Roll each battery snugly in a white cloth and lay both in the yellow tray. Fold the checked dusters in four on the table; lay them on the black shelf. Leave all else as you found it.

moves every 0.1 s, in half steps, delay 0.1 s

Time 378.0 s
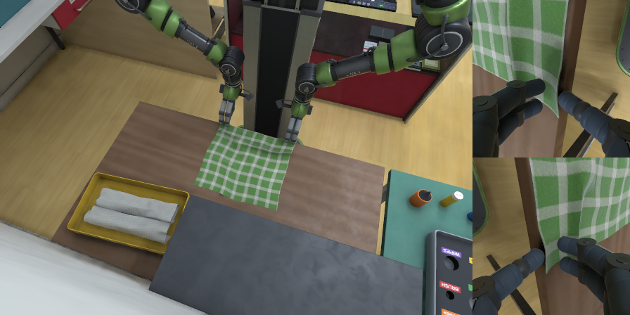C562 R487722413479578441474437427013t500485645i512514646m488515646e428616452 L547722392479578441526563573013t500515645i512486647m488485646e621615397

R500498502 Lt500499501i500501501m500501501
Rt500498501i500501501m500500501 Lt500497499i500503499m500502499
Rt500504499i500497499m500497499 L500498502t500490496i500508497m500508497
R500500502t500500501i500499500m500499500 Lt500499500i500502500m500501500
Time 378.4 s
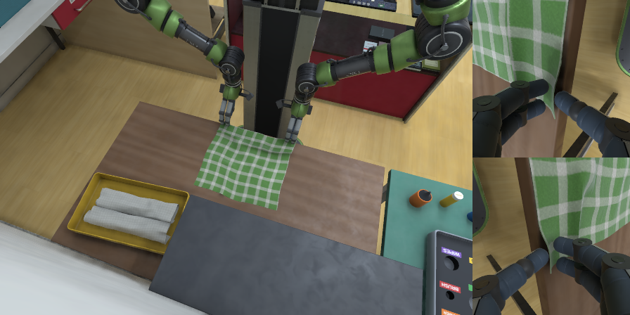C562 R487722413479578441474437427006t500488645i512511646m488512646e428616452 L547722392479578441526563573006t500512645i512489646m488488646e621615397

Rt500503499i500497499m500498499 Lt500496499i500504499m500504499
Rt500506498i500495499m500496499 Lt500504502i500498501m500497502
Rt500499501i500501501m500500501 Lt500499500i500501500m500501500
Rt500501501i500498501m500499501 Lt500495498i500504499m500504499
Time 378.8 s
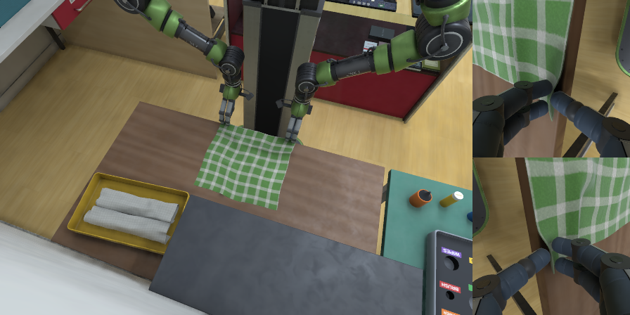C562 R487722413479578441474437427001t500491644i512509646m488510645e428616452 L547722392479578441526563573000t500509644i512492646m488491645e621615397

Rt500502501i500497501m500498501 Lt500487494i500510496m500510496
Rm500496500 Lt500483491i500514494m500513494
Rt500504500i500495500m500495500 Lm500513494
Rt500504500i500494500m500495500
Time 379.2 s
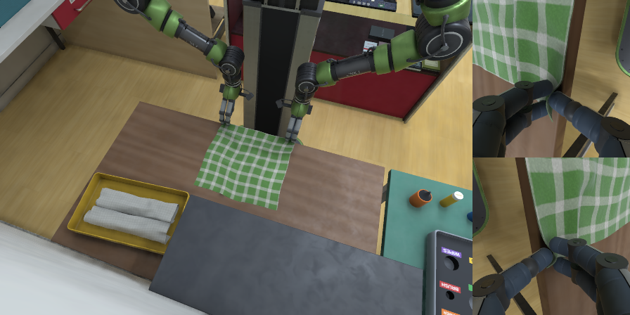C562 R487722413479578441474437427000t500493645i512506647m488508647e428616452 L547722392479578441526563573000t500506643i512493646m488493645e621615397

Rt500505500m500495500 Lm500511495
Rm500494500
Rt500507497i500493497m500495498
Rt500515492i500486493m500488494
Rt500523487i500480490m500482490
Rt500523486i500479489m500481490
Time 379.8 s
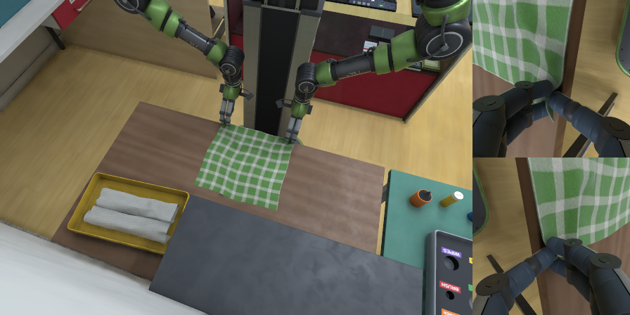C562 R487722413479578441474437427000t500496646i512503648m488503647e428616452 L547722392479578441526563573000t500506643i512493646m488494644e621615397

Rt500522487i500480490
Rm500483491
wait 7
L502502500
hold
hold
L500500500
hold
hold
R502498500t500521488i500482490
